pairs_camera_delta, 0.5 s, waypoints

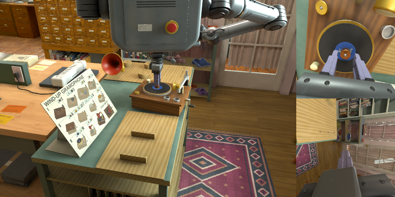R 262 -348 1555, -2 -2 100, -9 -100 -2, 0. L 54 -100 1518, 0 87 49, -23 48 -85, 40. Base. Camera 798, -1 -87 -49

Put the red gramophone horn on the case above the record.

R: position x=+0 y=+0 z=+0 | L: position x=-1 y=-11 z=-6 rotation rx=-0.1 ry=-0.1 rz=+0.1 | base forward=+0 left=+0 turn_left=+0.0
